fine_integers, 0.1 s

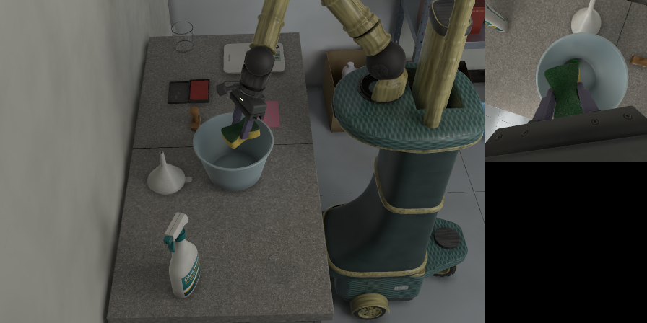R 487 190 210, 25 14 -96, 48 -88 0, 41. Camera 462 1409 1409, 1 -67 -74, -100 1 -3
48736,18982,21017,-29420,-7577,-4365,4098

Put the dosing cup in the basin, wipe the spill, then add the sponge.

49466,15973,20689,-29552,-7360,-4226,3943
